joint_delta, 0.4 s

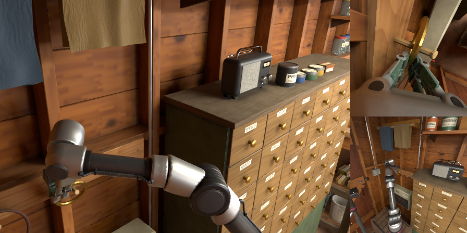R joints -53 31 49 -19 85 -38, 784 369 327, 41 0 -91, -91 0 -41, 11. Camera -9 678 924, 65 -65 -39, -70 -71 3

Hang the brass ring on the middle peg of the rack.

R500500498500502502522
